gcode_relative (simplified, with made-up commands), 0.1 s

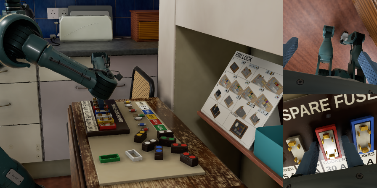R 442 -220 795, 0 0 -100, -66 -75 0, 41. L 311 167 1076, 0 0 -100, 0 -100 0, 110. Base. Camera -701 -1288 1294, 77 57 -27, 60 -80 1

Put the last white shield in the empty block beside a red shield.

T1 G91 G1 X-0.4 Y-0.4 Z6.5
